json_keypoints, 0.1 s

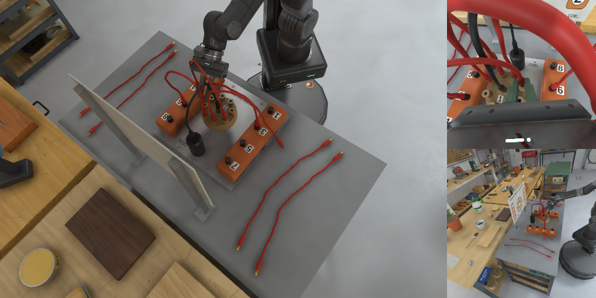R 372 -415 162, 59 -39 -71, -56 -83 0, 13. Base. Camera 970 -370 981, -43 -2 -90, 17 98 -10
{"arm": {"points": [301.5, -367.5, 246.7, 381.0, -401.0, 161.7, 362.7, -428.2, 161.6]}, "base": [0.0, 0.0, 0.000]}

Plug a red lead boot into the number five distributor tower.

{"arm": {"points": [301.5, -367.0, 241.2, 377.6, -405.7, 156.2, 366.3, -422.5, 156.1]}}
